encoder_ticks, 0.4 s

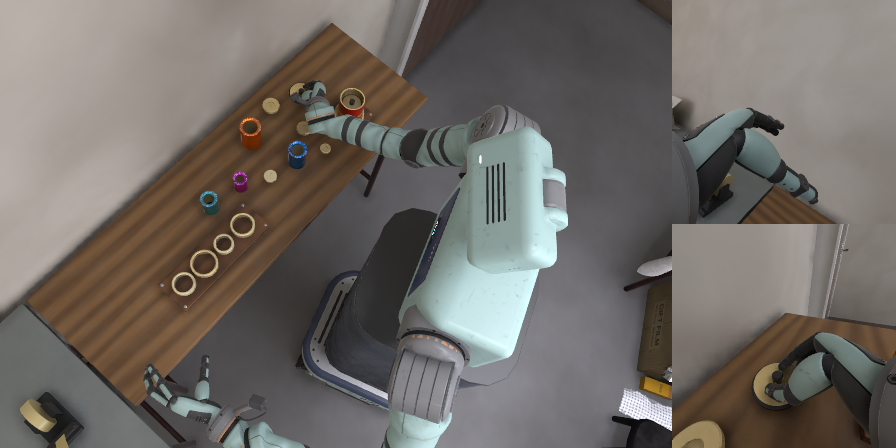R joints 21 13 3 50 -32 -58 162, 518 -456 23, 69 -16 -71, -23 -97 0, 14, tips 13 21 104, 13 58 105, 6 36 62. L joints -17 31 24 126 81 -34 41, 402 368 381, 67 -68 -28, -73 -57 -37, 81, tips 13 10 103, 18 -89 104, 3 -89 105. Torso joints 387. Base. Camera 202 380 1448, 4 -33 -94, -91 -40 10
2285,2195,2083,2614,1680,1383,3893,14,13,21,104,13,58,105,6,36,62,1855,2401,2324,3480,2974,1661,2519,81,13,10,103,18,-89,104,3,-89,105,387,0,0,2048

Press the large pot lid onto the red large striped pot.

2287,2195,2082,2609,1679,1385,3894,10,13,25,104,13,54,105,6,36,63,1855,2401,2324,3480,2974,1661,2519,81,13,10,103,18,-89,104,3,-89,105,387,0,0,2048
